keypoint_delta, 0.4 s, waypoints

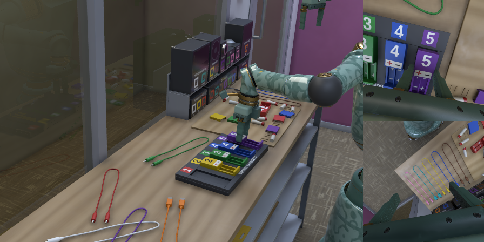R 574 445 2094, 0 100 0, -76 0 -65, 110. L 234 705 1501, -7 100 -2, 48 5 87, 41. Base. Camera 1555, 2 40 92, 100 -4 0

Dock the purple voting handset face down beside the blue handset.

R500500501 L489510497513497499521504512 B500500500
